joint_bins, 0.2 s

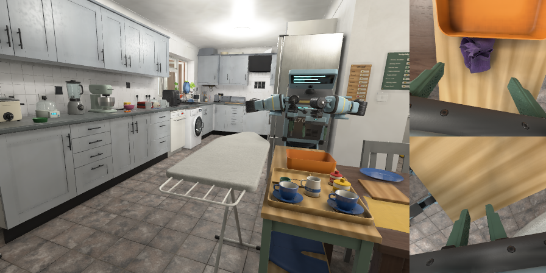R joints 117 34 -77 119 94 -101 10, 419 -119 960, 0 0 -100, 96 -26 0, 27. L joints 122 7 -85 68 87 -94 52, 591 9 951, 7 -1 -100, -15 -99 0, 105. Torso joints 379. Base. Camera 2060 -177 1207, -92 -34 -20, -35 94 3

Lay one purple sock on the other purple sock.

128 128 128 128 128 128 128 62 127 131 130 135 132 123 133 255 128 128 128 128
